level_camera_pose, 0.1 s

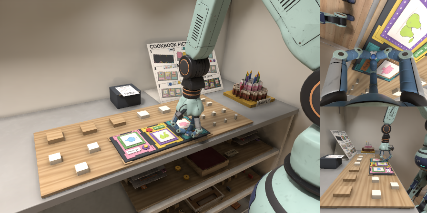R 111 434 671, 0 100 0, -50 0 87, 15, tips 0 -16 133, 13 7 133, -13 7 133. Base. Camera 460, 1 44 90, 100 -2 0
R528609418500600500450500587015t500500500i500500500m500500500 B500500500

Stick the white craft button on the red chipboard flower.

R528609418500600500450500587019t500498500i503502500m498501500
